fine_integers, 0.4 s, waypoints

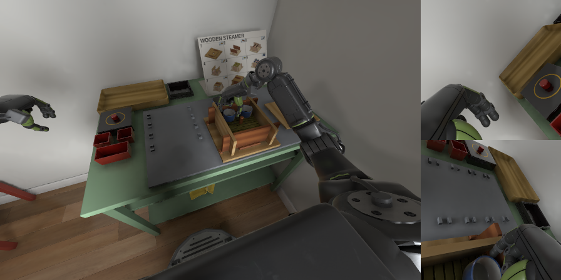R 531 -261 112, 0 0 -100, 71 71 0, 37, tips 15 11 124, 15 83 126, 6 43 69, -10 41 60, -21 39 55. L 592 359 194, 33 8 -94, -93 19 -31, 32, tips 15 -23 125, 24 -71 125, 6 -70 125, -10 -40 66, -22 -39 60. Base. Head -19 51. Camera 95 -25 519, 60 -21 -77, -33 -94 0
53100,-26123,11226,-11987,-29027,44,3669,1514,1113,12434,1452,8258,12567,607,4304,6944,-994,4097,6038,-2131,3909,5476,59182,35856,19367,-18125,21661,-2088,3191,1458,-2344,12468,2365,-7053,12545,580,-7017,12471,-999,-4024,6571,-2155,-3869,5986,0,0,0,-3345,8823

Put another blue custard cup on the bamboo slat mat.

56613,-26427,15609,-13945,-29134,-540,4389,1513,610,12434,1552,8757,12567,606,4349,7355,-993,3984,6515,-2109,3911,5760,59192,35855,19354,-18128,21660,-2092,3235,1463,-2347,12472,2360,-7103,12506,582,-7080,12479,-1004,-4031,6529,-2108,-3917,5949,13,-19,2,-3329,8822
